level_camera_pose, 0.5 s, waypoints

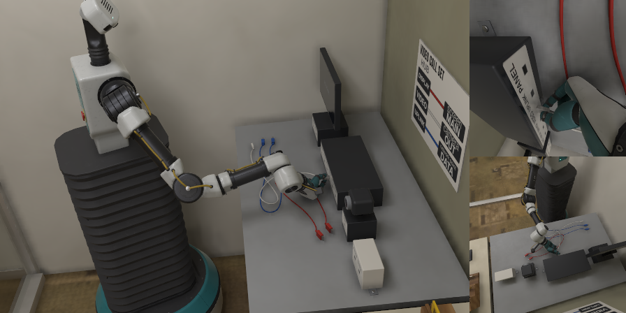R 199 1150 1473, 63 4 77, -2 100 -3, 0, tips 15 39 124, 16 57 127, 6 45 63, -10 43 55, -22 41 51. Base. Camera 1192, -6 57 82, 100 10 0
R550787618563504577498600497000t500500500i500500500m500500500r500500500l500500500 B500500500

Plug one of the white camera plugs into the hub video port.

R549787618563503577499600497006t500492500i499508500m500499501r500500501
